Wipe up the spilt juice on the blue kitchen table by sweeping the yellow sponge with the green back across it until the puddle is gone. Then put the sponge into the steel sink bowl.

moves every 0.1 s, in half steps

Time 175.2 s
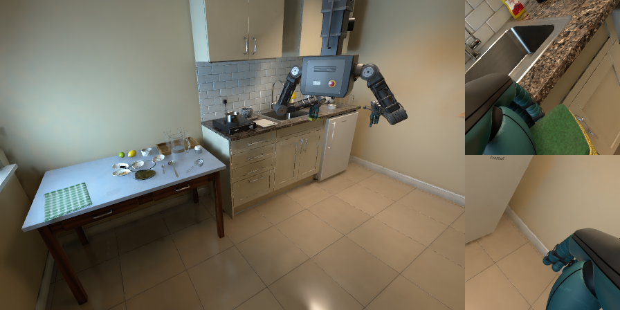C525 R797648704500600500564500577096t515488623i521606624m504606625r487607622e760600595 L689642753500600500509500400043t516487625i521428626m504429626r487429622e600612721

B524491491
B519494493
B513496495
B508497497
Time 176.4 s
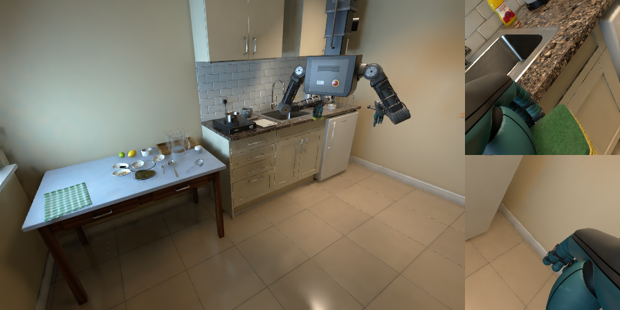C525 R805648705500600500566500575096t515488623i521606624m504606625r487607622e767600598 L698642757500600500507500400043t516487625i521428626m504429626r487429622e610612728

L481494535500506500500
L465492558500510500500
L454490575500514500500
L446488584500516500500e432450546
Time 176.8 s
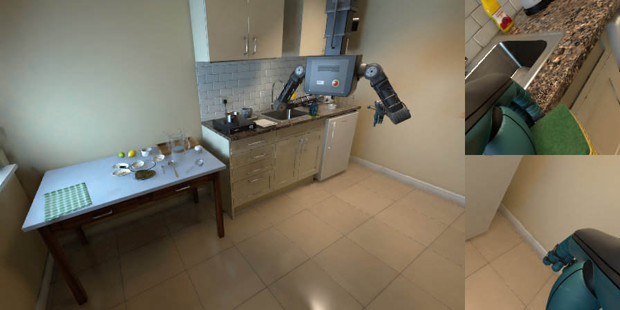C525 R805648705500600500566500575096t515488623i521606624m504606625r487607622e767600598 L690641770500600500499500400043t516487625i521428626m504429626r487429622e601606734

L443488587500516500500e431440547
L442490588500516500500e431434542
L443490587500516500500e436430536
L442494585500516500500e440428532
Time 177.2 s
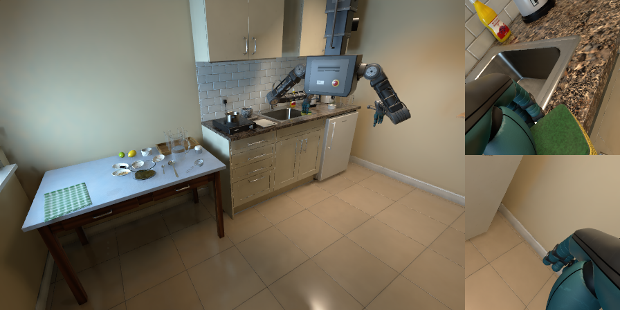C525 R805648705500600500566500575096t515488623i521606624m504606625r487607622e767600598 L679639787500600500488499401043t516487625i521428626m504429626r487429622e586592743

L440496587501516499500e444426527
L439498585501514499500e453428521
L439500585500514500500
L438508584501516501500
